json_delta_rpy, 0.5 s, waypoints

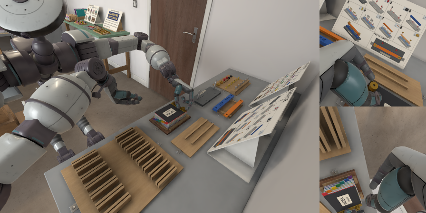R 497 216 143, 59 74 -33, -56 7 -83, 4, tips 21 41 153, 24 76 154, 9 54 93. L 648 420 70, 42 -66 -62, -85 -53 0, 16, tips 21 -33 153, 23 -83 155, 9 -54 93. Base. Camera 948 -196 584, -47 63 -62, 77 64 6

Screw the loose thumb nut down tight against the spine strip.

{"right": {"position": {"x": -0.1, "y": 0.2, "z": -0.1}, "thumb": {"thumb_x": 0.1, "thumb_y": -0.2, "thumb_z": 0.0}, "index": {"index_x": 0.0, "index_y": 0.1, "index_z": 0.0}, "middle": {"middle_x": 0.0, "middle_y": 0.0, "middle_z": 0.1}}, "left": {"position": {"x": 0.2, "y": -1.2, "z": -0.3}, "grip": 0.08, "thumb": {"thumb_x": -0.1, "thumb_y": -4.3, "thumb_z": 0.1}, "index": {"index_x": -0.1, "index_y": 4.5, "index_z": 0.1}, "middle": {"middle_x": -0.1, "middle_y": -0.1, "middle_z": -0.5}}}
